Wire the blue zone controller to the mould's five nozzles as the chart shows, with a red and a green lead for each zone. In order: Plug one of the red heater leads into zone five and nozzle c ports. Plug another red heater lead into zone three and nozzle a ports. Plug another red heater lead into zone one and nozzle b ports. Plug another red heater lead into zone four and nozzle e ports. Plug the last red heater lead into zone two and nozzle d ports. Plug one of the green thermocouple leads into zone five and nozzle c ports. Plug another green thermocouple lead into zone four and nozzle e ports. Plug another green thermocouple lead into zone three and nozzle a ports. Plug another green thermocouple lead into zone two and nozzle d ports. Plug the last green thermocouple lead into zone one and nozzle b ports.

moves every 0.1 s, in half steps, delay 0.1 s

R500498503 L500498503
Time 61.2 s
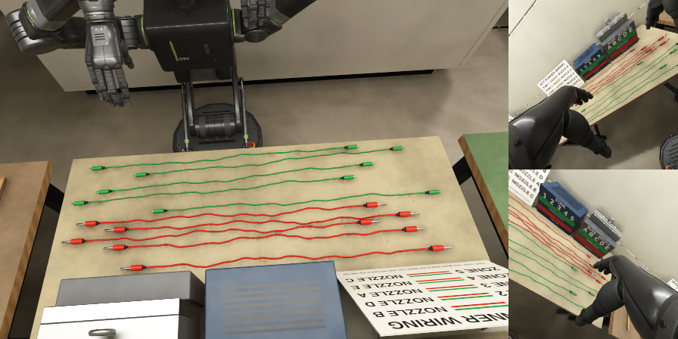C562 R420638382500600500509500400096t515488623i521606624m504606625r487607622l472604602e354633422 L491622429500600500491500600096t515512623i521394624m504394625r487393622l472396602e547623470

B503503500
B512509499
B524517498
L506502492 B536525498
R508504488 B544532498
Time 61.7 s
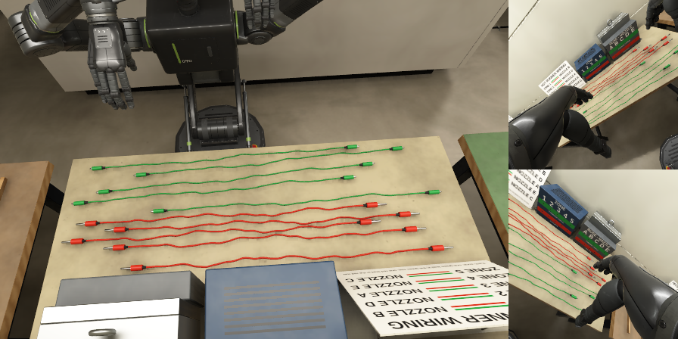C562 R424637378500600500508500400096t515488623i521606624m504606625r487607622l472604602e358633418 L495621424500600499491501600096t515512623i521394624m504394625r487393622l472396602e551623465

B548536497
B548535497
B546533497
B540529497
B531523498
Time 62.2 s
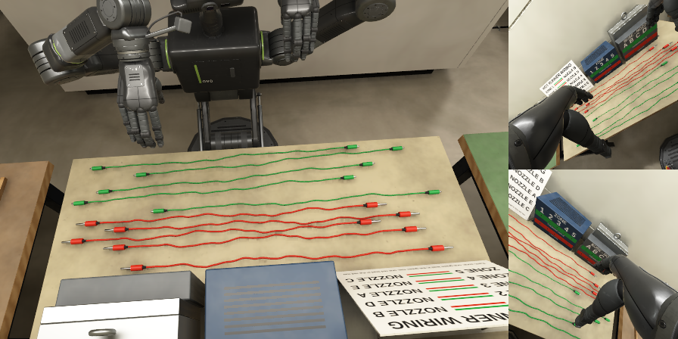C562 R445638353500600500507500400096t515488623i521606624m504606625r487607622l472604602e377633396 L516622398500600500492500600096t515512623i521394624m504394625r487393622l472396602e570623442

B519514499
B508505500
hold
hold
hold
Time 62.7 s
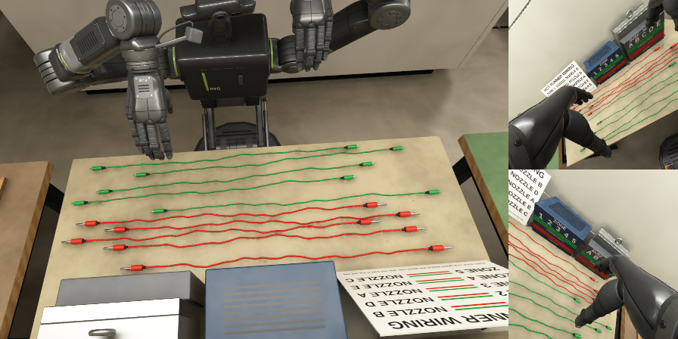C562 R449638348500600500507500400096t515488623i521606624m504606625r487607622l472604602e383633388 L520621393500600500493500600096t515512623i521394624m504394625r487393622l472396602e577623433

hold
hold
hold
hold
hold
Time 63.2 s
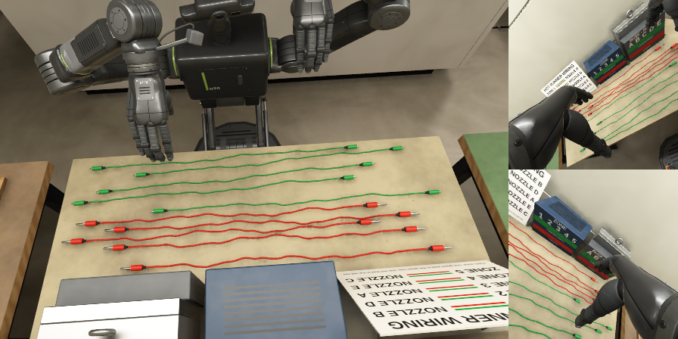C562 R449638347500600500507500400096t515488623i521606624m504606625r487607622l472604602e384633387 L521622392500600500493500600096t515512623i521394624m504394625r487393622l472396602e578623432

hold
hold
R500500500 L500500500
R498500501e497496500 L498500501e504496502
R500500503e494492502 Le508490506
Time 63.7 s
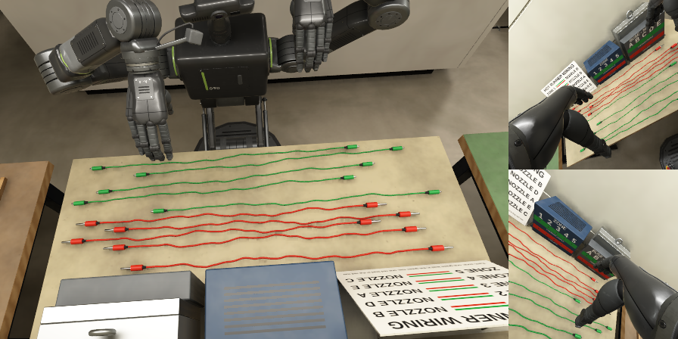C562 R449638347500600500507500400096t515488623i521606624m504606625r487607622l472604602e383633387 L521622392500600500493500600096t515512623i521394624m504394625r487393622l472396602e578623432

Re491486505 Le512484508
R498502501e488484505 L500500503e515482508
Re487480506 Le516478510
R498502501e487478506 Le516476513
Re486476509 Le516474513
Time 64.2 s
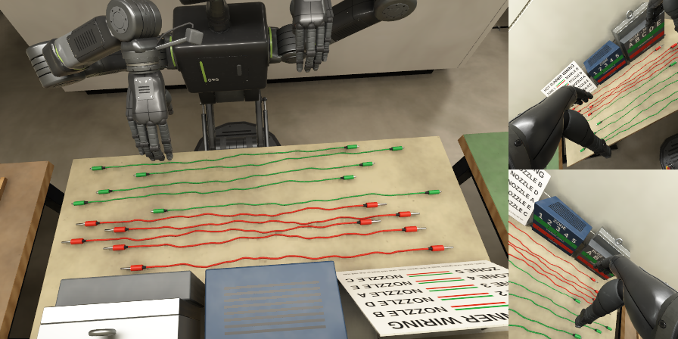C562 R449638347500600500507500400096t515488623i521606624m504606625r487607622l472604602e381629389 L521622392500600500493500600096t515512623i521394624m504394625r487393622l472396602e580619435

Re486474509 Le516474513
Re488474507 Le516472513
Re489476506 Le513474513
R498498501e491478508 L500498503e513476513
R498498501e492480506 Le510480510
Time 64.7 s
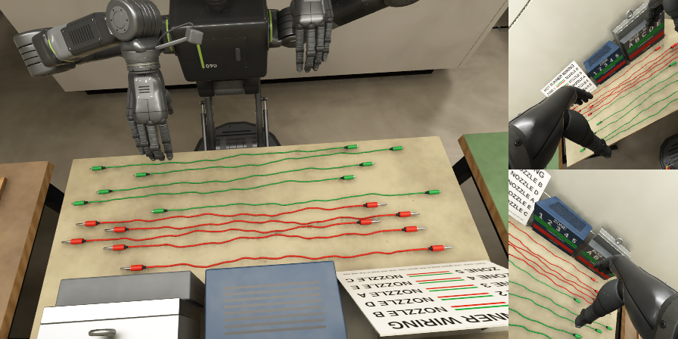C562 R449638347500600500507500400096t515488623i521606624m504606625r487607622l472604602e378623391 L521622392500600500493500600096t515512623i521394624m504394625r487393622l472396602e584612438

Re494482505 Le508482509
R500496503e495486504 L498496501e505486506
Le503490503
hold
hold
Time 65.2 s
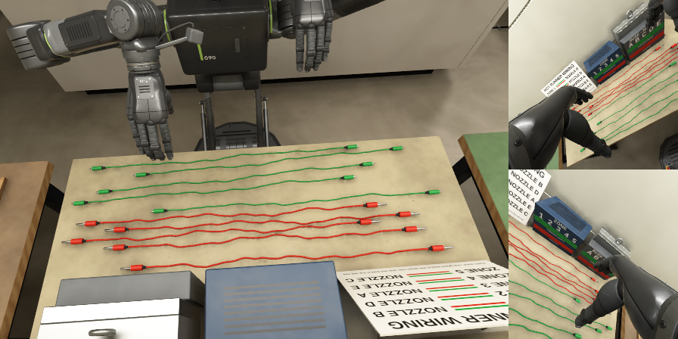C562 R449638347500600500507500400096t515488623i521606624m504606625r487607622l472604602e376619392 L521622392500600500493500600096t515512623i521394624m504394625r487393622l472396602e586608440

hold
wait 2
L498498504i499500500m500508500r500503501
Li497500500m500530494r500525500l501510505
Li495500500m501553474r501555484l504540505
Li495500500m502551453r502559458l507562484
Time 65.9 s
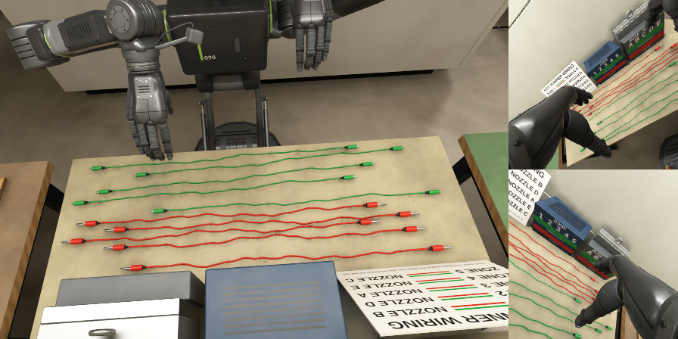C562 R449638347500600500507500400096t515488623i521606624m504606625r487607622l472604602e376619392 L521622392500600500493500600096t515512623i520394624m504405625r487400623l472397603e586608440

Lm502530457r502538446l506552457
Lr502513462l503525456
Ll500503475
Lm500501498r500500496l500500493
Ll501500498
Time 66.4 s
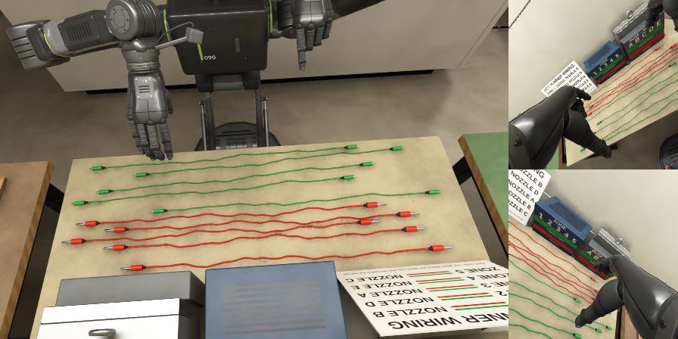C562 R449638347500600500507500400096t515488623i521606624m504606625r487607622l472604602e376619392 L521622392500600500493500600072t515512623i515395624m506456575r490460568l478462564e586608440

Rm500498500 Ll501500498
Ri498500500m500481499r500489501l500498501
Ri496500500m500456485r500458494l502476507 Ll500500498
Ri495500500m502445462r502437467l506446496
Rm502458456r503449447l507439468 Ll500500499
Ri498500500m502482469r502476456l505461455 Ll500499499
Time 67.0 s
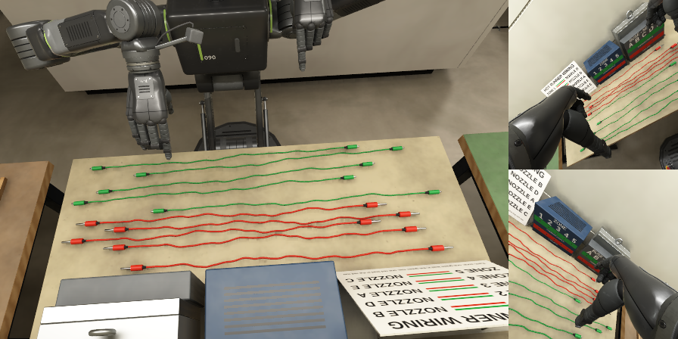C562 R449638347500600500507500400081t515488623i517606624m504562610r488563614l474577609e376619392 L521622392500600500493500600072t515512623i515395624m506457574r490460566l479462561e586608440

Rr501496479l501489465
Rm500499494l500501483
Rm500500495r500500498
Rr500501496l501500497
hold
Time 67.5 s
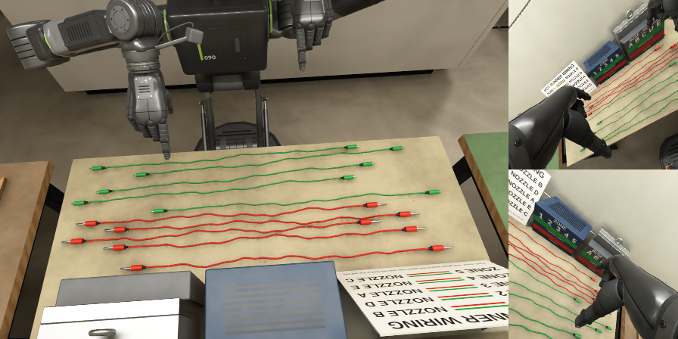C562 R449638347500600500507500400072t515488623i516605624m506543576r490539570l478539561e376618392 L521622392500600500493500600072t515512623i515395624m506457574r490460566l478461560e586608440

Rr500500498
Rr500500499
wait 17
R492502496509506482500t500502501i500498501 L504500483498506501500t500498501i500508502
R484506490518514465500t500507501i500493501 L509504464494512502500t500493502i500513502
R476512484526522450500t500512501i500489501 L512508446490516503500t500488501i500516501
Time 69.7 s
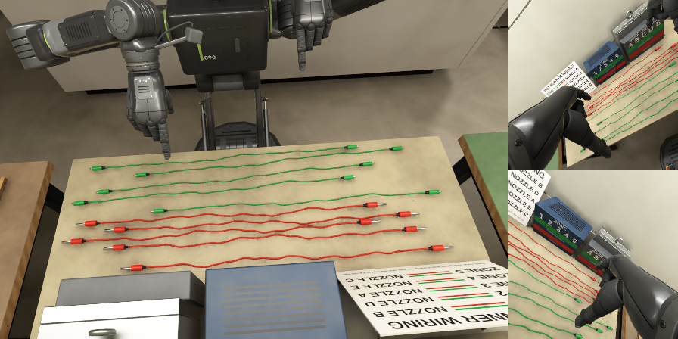C562 R449638347504600502506502400072t515488623i516605624m506544574r490540566l479539560e375619392 L521622391499600500494500600071t515512623i515396624m506457574r490460566l478461560e587608440

R475516479531526443500t500514501i500488501 L512510436488518505500t500487501i500512500
R474518475536530437500i499487500 L517510426485520504500t500490500i500510500
R475518474536532434500i499487500 L520512421483520504500i500512500
R477518472536534434500t500503498i500488500 L523514418480520501500t500496498i500512500e518536493
R477518469537534435500t500508499i500488500 L526516416477520501500t500492500i500511500e517536496
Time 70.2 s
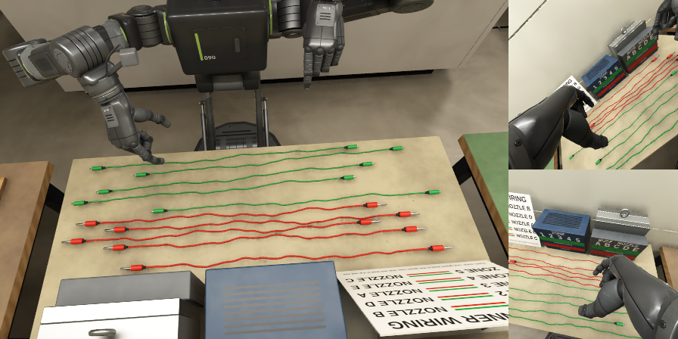C562 R445642342554581521490531405046t515504625i515586625m506544574r490540566l479539560e363634394 L525625373495599489510511599044t515496625i515418626m506457574r490460566l478461560e591617436

R479518468539534437500t500511500i500488500 L528516415474520500500t500489500i500510500e517538496
R481520464539534437500t500511500i500489500 L529518413473518499500t500489500i500506500
R483518464538534440500t500511500i500495500 L531520415470516499500t500490500i500505500
R484518462540536441500t500510500i500496500 L534522415469516497500t500490500
R485518460541536440500t500506500i500499500 L536522418468514496500t500498499i500505499
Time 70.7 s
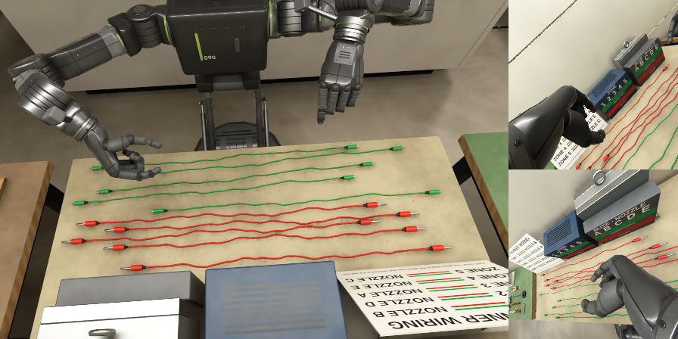C562 R442645332594531517492566426025t515517624i515570626m506544574r490540566l479539560e354649398 L532630350493595470527531591024t515483625i515431626m506457574r490460566l478461560e595627434

R487518462541536440500t500508498i501487497m500500499r500500499l500500499e479542522 L539522421465512492500t501483496i502518494m500500498r500500498l501500498
R485518460541536440500t500501500i500499500m501500500r500500499e484536518 L541524424464510491500t500496500i499500500m500499500r500500499l501500500
R488516461541536440500t500503499i500497499m500500501 L544526427464508491500i499495501
R488518458542536441500t501517496i502487496m500500498r500501498l500500498 L545528429465506490500m500500501r500500501l500500501
R488516458542536441500t500500501i500503501m499500500r500500501l500500501 L548530432464504488500e506530498
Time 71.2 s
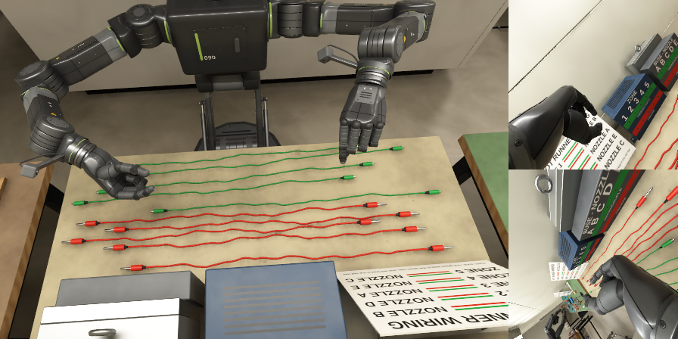C562 R439648320596477486514588455014t515525624i516565625m507544574r490540566l479539559e350660403 L542636328494583444539553575011t515473624i515437625m506456574r490460565l479461559e597637432

R488518458544534440500t500503500i500498500r500500501l500500501 L550532438464502488500e506526501
R488518461544534440500t499492502i498511502 L554532443464502488500
R487518462544534440500i499506501m500500501 L556532448469500487500
R484518462544532440500 L558534454470498486500
R482520463543532439500 L560536463471498487500
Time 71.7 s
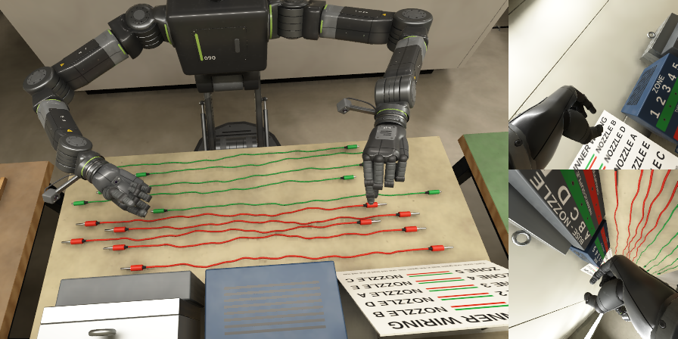C562 R434652307564447444551583480011t515528624i515565625m506544574r490540566l478539560e349667405 L556644311501563423547568556014t515474625i515433625m506456574r490460566l479461560e598644431

R482520466541532440500 L564538468475496489500
R482520468541532440500 L566540474480494491500
R479520471543532439500 L569540479482492491500
R477524472543534439500 L571544485488486492500
R477528475542536441500 L571544488495482494500
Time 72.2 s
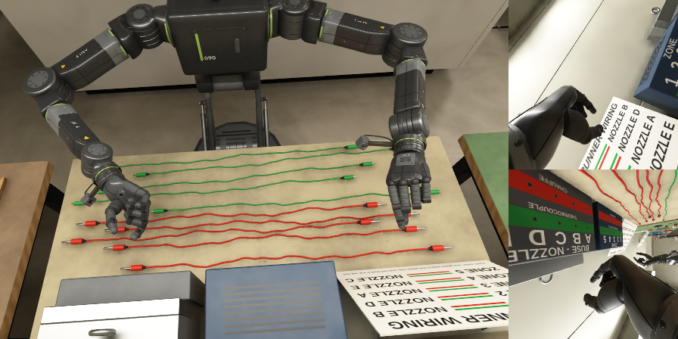C562 R428658296515453413585551487014t515527624i515567626m506544575r490540566l478539560e351665402 L573654302510546412552573544014t515474625i515433625m506456574r490460566l479461560e599655430

R482532478542536441500 L569546492503478495500
R482534481542540441500 L567546496509474492500
R487538485542542444500 L564550499518470493500
R489542486541544446500 L562554500522466495500
R490548488538548448500 L560558500526464494500
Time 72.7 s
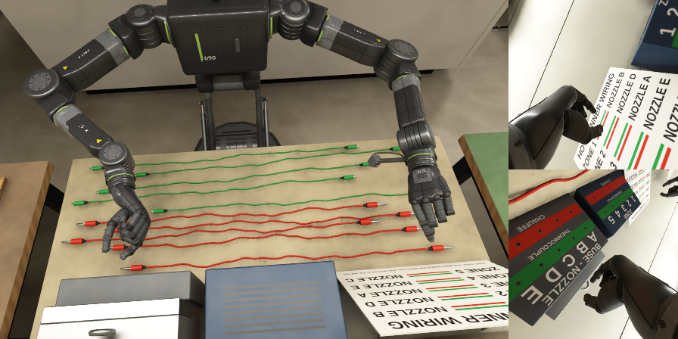C562 R421668290468494406594512467014t515527624i515567626m506544575r490540566l478539560e357661396 L591667300530549418546568557014t515474625i515433625m506456574r490460566l479461560e598668430

R491554489539552450500 L555568501532462494500
R494558492537554451500 L550568500536462493500
R496562493534556453500 L545572501539462494500
R497566497531560456500 L538572502540464495500
R499564498531562459500 L535570505541466497500
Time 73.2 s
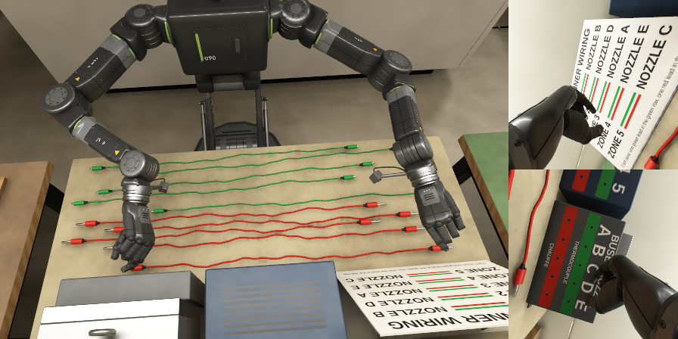C562 R418685288438544434570491429014t515527624i515567626m506544575r490540566l478539560e370665386 L607685301555566449526545586014t515474625i515433625m506456574r490460566l479461560e594673424

R500562503526560463500 L529564507541470500500
R499558506523558468500 L523558509540474501500
R499550508518552475500 L516548510535480502500
R501542507515546480500 L513538510531484503500
R502528506510532487500 L509524508523488502500
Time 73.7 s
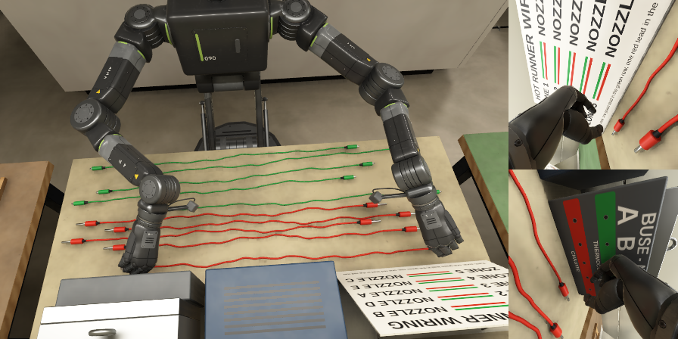C562 R419702290435574482522496403014t515527624i515567626m506544575r490540566l478539560e388671379 L615703304563577490502512599014t515474625i515433625m506456574r490460566l479461560e585672411

R501516504506520492500 L504512505514494501500
L500502503507498502500
hold
hold
hold
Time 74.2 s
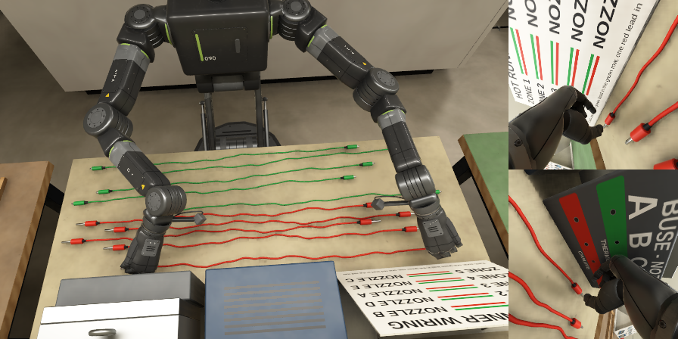C562 R419707291439579497505500400014t515527624i515567626m506544575r490540566l478539560e395672377 L617707305561579503497499600014t515474625i515433625m506456574r490460566l479461560e580671406

hold
R498498501
hold
R497496503 L498494504
L497492505
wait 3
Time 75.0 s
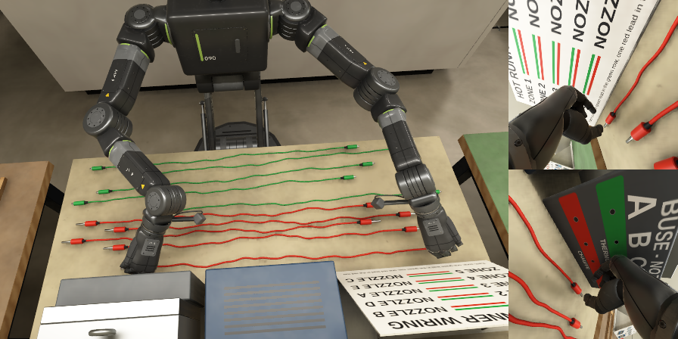C562 R419707291439579497505500400014t515527624i515567626m506544575r490540566l478539560e395672377 L617707305561579502497500600014t515474625i515433625m506456574r490460566l479461560e581671406

R496508501499500506500 L500506500499498496500
R493518501498500510500 L503518500500498490500
R491534502499498514500e508510501 L506536501500498484500
R490542503500498516500 L507544502499496483500
R490540503500498513500 L504542502500496487500
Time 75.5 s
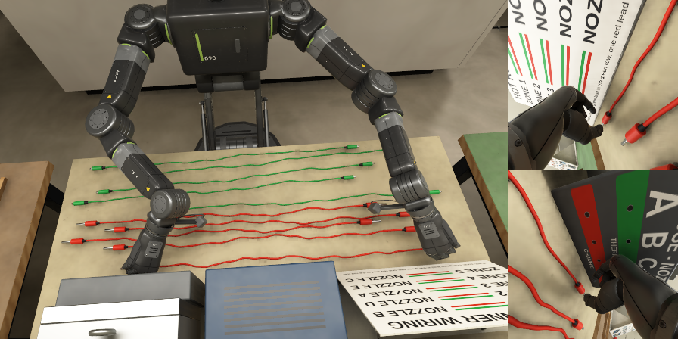C562 R418712291433574496506500400014t515527624i515567626m506544575r490540566l478539560e396673377 L618712305567574503495500600014t515474625i515433625m506456574r490460566l479461560e580673406

R494532502498498507500 L501530502501498492500
R496518501 L498516501
R497510503 L497506503
R497500503500500500500 L497500503
Lt501499500i500499500
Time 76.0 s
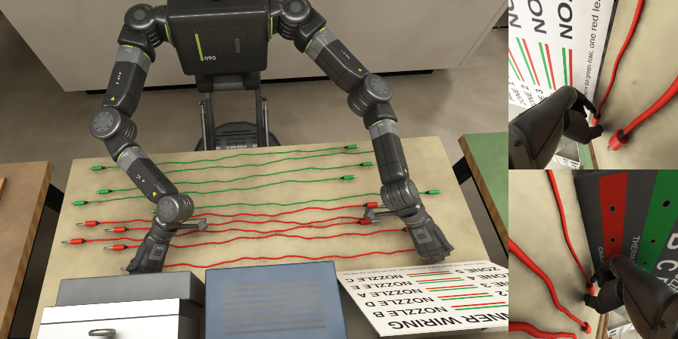C562 R417718291429571495507499400014t515527624i515567626m506544575r490540566l478539560e397676378 L619718305571570505494500600014t514474624i515433625m506456574r490460566l479461560e577676405

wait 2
R498502501t500505500i500494500 L498500501t501494500i500504500
R498504501 L498502501
Ri500494500 Lt501494500
Rt501504500i501492499 Lt501494500i501505500
Ri501491499 Lt501495500i501506500
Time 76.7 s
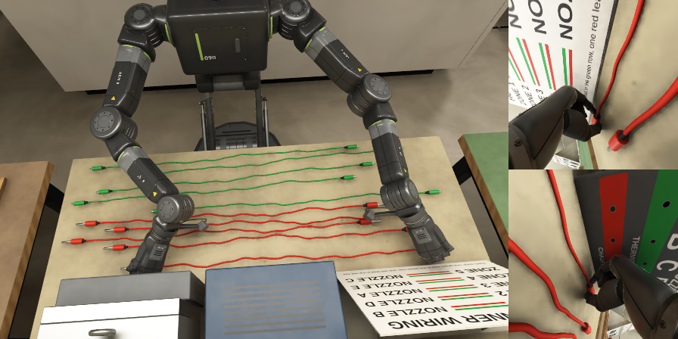C562 R417718291429570494507499400008t514531624i515565626m506544575r490540566l478539560e397676378 L619718305571570504494500600009t514469625i515434626m506457574r490460566l479461560e577676405

Rt500503500i501491499 Lt501494500i501506500
Rt500504500i501492499 Lt501494500i501508500
R498504504t501505499i502491497 Lt501494499i501509499
Rt502517494i504478492m500500497r500500498l500500498 Lt501493498i502511497
Rt504529487i507467484r500500497l501500497 Lt502480492i504523491m500500497r500500497l500500498
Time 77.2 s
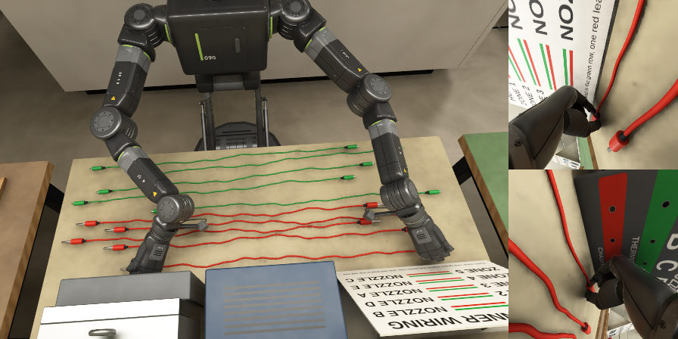C562 R417718291429570494507499400004t515534624i515561626m506544575r490540566l478539560e397676378 L619718305571570504494501600002t514464625i515437627m506457574r490460566l479461560e577676405

Rt504533484i507464481m500500497 Lt504469485i507534483l501500497
Ri507463480m500500497r500500497l501501497 Lt505466482i508536480m500500497r500500497
Rm500500497r500500497 Lt505466482i508538480m500500497r500500497l501499497
R498502504m500500497l500500498 L499500506t505466483i508537481m500500497r500500497
R499496506m500500497r500500497l500500498 L498494507501502502500m500500497l500500498
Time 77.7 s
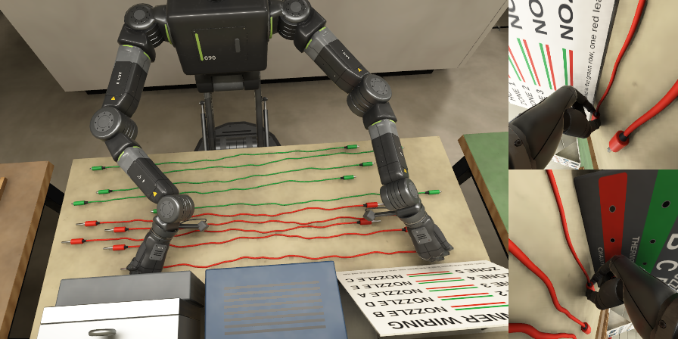C562 R417718291429570494507499400001t515536624i516560626m506544570r490540561l479540555e397676378 L619718304571570504494501600000t515462624i515438626m506456570r490460562l479460556e577676405

R502486509502496499500 L490482510500504500500m500500497r500500497l500500498e517490512
R502476512502490499500m500500497r500501497l500501498 L479468515500508500500t504469485i507534483m500500497l500500498
R501466514502486499500t504525489i505470486m500500497r500501497l500501498 L460456518499514498500t503477490i505527489m500500497r500499497l500499498
R500468518500480497500t503517494i503478491l500501498 L441452523500520497500t502484494i504520493m500500497r500499497l500499498
R498472517502476496500t503514495i503481493m500500497r500501498l500501498 L422456525500524497500t502482493i504522492m500500497l500499498
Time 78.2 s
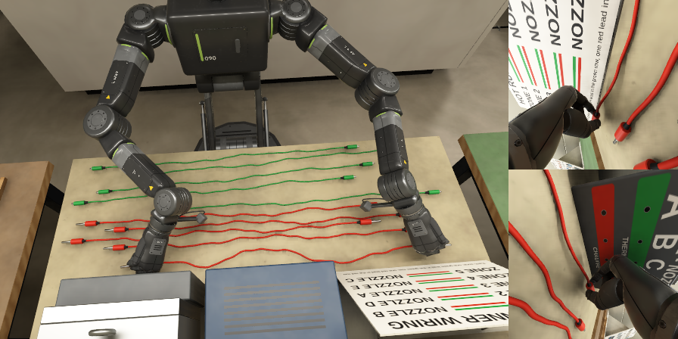C562 R418713293430571490515500401002t515535624i516559626m506544565r490541557l478541552e393675378 L613712307572570498502501600000t515462624i515438626m507456566r490459558l478459553e583675410

R498480517502472496500i503481493 L407464525502528496500t503478491i504525490m500499498r500499499
R500482516501470494500m500501498r499502499 L397474523501530494500t503475490i503528488r500498499l500499499
R498486517501468494500e448490519 L393480516499532496500t504472487i505531485m500499499
R498486517502468496500 L391488512500532497500t505468485i505534483
R500484518503468497500 L387492508500532497500t507465483i506536481
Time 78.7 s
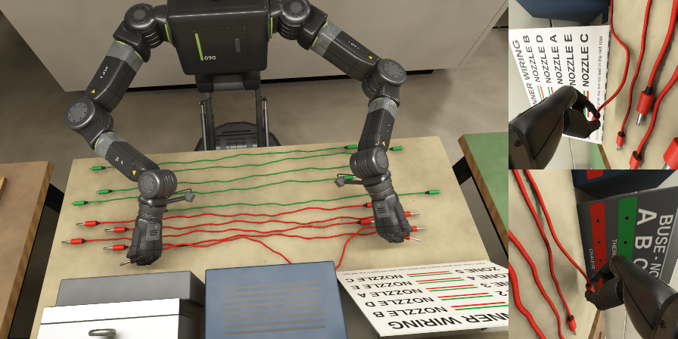C562 R418709296438573473540500408003t515534624i516559626m506545563r490543556l478542551e380674383 L589705311571567479528501596001t513463624i516439626m507455563r490457556l478458551e589674418

R501486517503470497500 L389496507499530498500t506472487i505530486e495502491
R501486517500470497500t502518494i503480492 L389496504499530498500t505480492i503522491m500500499r499499499l500500499
R501488517500468497500t502516495i503482494 L392496504500532500500t505483494i503519494
R501488520500468497500 L390496505500532500500t505482494
R503490519502470499500 L391498507500532500500m500500501l501500501
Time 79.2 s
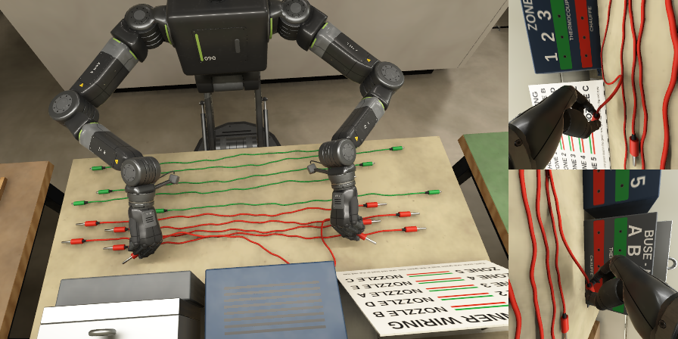C562 R419706300449575458564500423003t515534624i516559626m506545562r490543556l478542551e369672388 L561704312564565460553500585002t514464625i515439626m507455562r490457555l478458550e588675416

R504490520502470499500i502482493 L390498505500530500500
R504492517500468500500 L393498503500530500500e475502474
R506492516500468500500 L393496503500532500500
R507496515500470500500t503519493i503481492 L393494506501532502500
R509496514499470498500t503517494i502483493 L391496507501532502500
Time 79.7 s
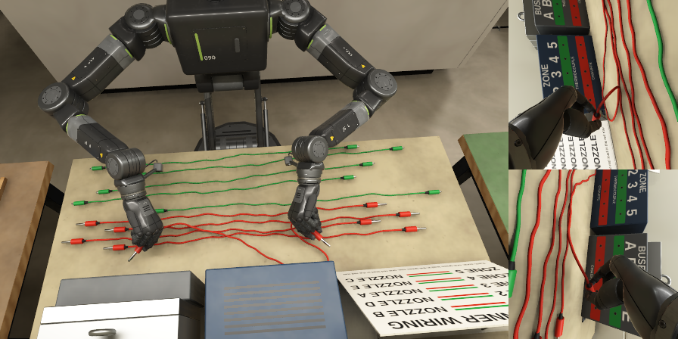C562 R421704304462575446582500443003t515534624i516558626m506545562r490543556l478542551e361670393 L532704312551565444574500567002t515464625i515439626m507455563r489456555l478458551e582676410

R509498508498468501500 L394496504501532502500
R506500501498468501500 L396498503501532502500
R505502496498468501500 L395496501503532503500
R502504493497468500500e494488502 L397498497504532502500e455490462
R501504489496468501500 L399500488504532502500e450486458
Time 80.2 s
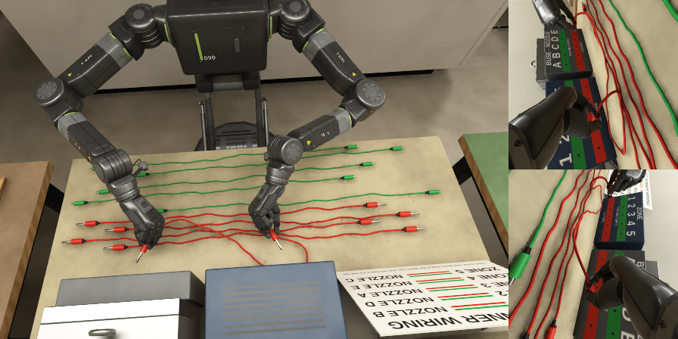C562 R424705304479574436595500469003t516534624i516559626m506545562r490543556l478542551e357669396 L504703312532567433590500543002t515464625i515439626m507455563r489456555l478458551e573678402

R500504484496468501500 L404504475504532502500t502479492i503520492
R502506483496466501500 L412510466504532502500t502476490i504524490
R502504480494468499500 L429510458504532502500t503473488i505527488
R501504479496474501500 L450510458503526503500t504470486i506530486
R502504480497478500500 L471506465500520503500t506467484i505533483
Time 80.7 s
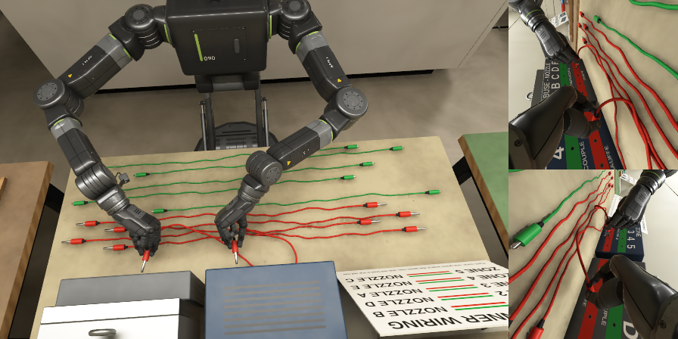C562 R424706299497571430600500496003t516534624i516559626m506545562r490543556l478542551e358669396 L481706303513570430599499517001t514463624i517439626m507455563r489456555l478458551e558674391

R504502483498484501500 L485504476498514501500t507465482i507536481
R504500489498490501500 L496502485500510500500i507536481
R503496495 L502500493t506467485i506533484
Rt500517495 Lt505475490i505525489m500500499
R501498502500500500500 Lt504482494i502518493
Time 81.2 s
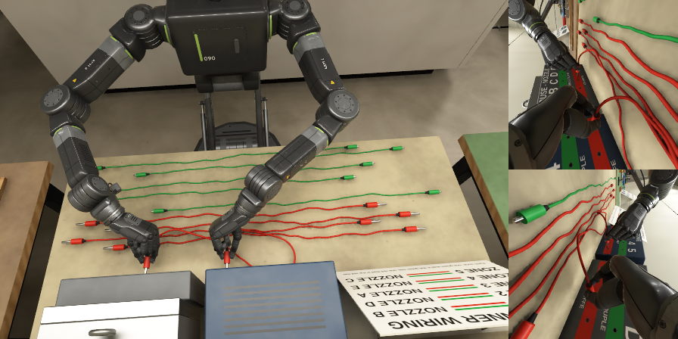C562 R425707295504571429600500506003t516534624i516559626m506545562r490543556l478542551e362672393 L477707298506571429600499507001t514463625i516439626m507455563r489456555l478458551e552673388

hold
Lt504481493
hold
hold
hold
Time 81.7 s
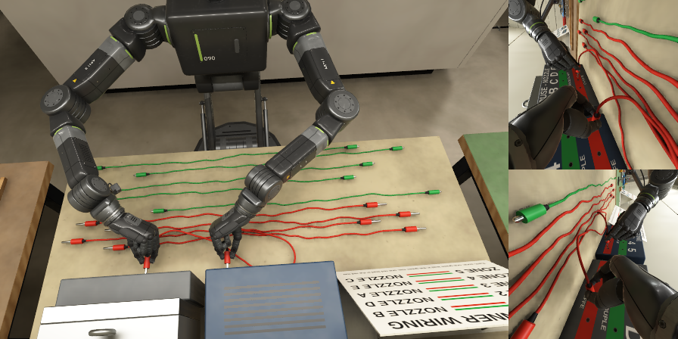C562 R425707295504571429600500506003t515534625i516559626m506545562r490543556l478542551e362672393 L477707298506571429600499508002t515464625i515439626m507455562r489456555l478458551e552673388

hold
R505496503 L505500503
hold
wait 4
R501496502500498500500 L501496502498498501500
R502496499503496500500 L502496499496494501500
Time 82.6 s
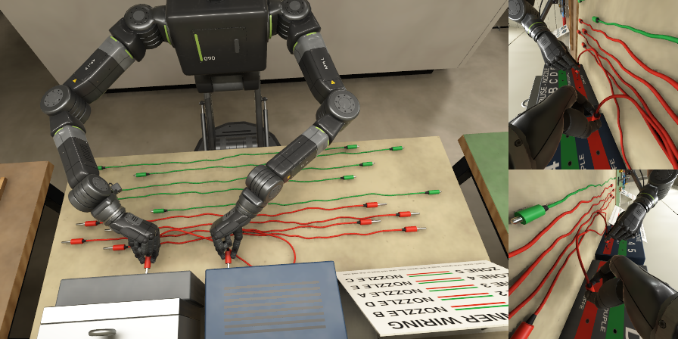C562 R425707295504571429600500506003t515534625i516559626m506545562r490543556l478542551e362672393 L478708298506571429600500508002t515464625i515439626m507455562r489456555l478458551e552673389

R503498495503494500500 L505498496494490499500
R504496492504494499500 L505498493494488499500
R502498493503496500500 L504496492496490501500
R502496493 L502496493
R502496496 L502496496
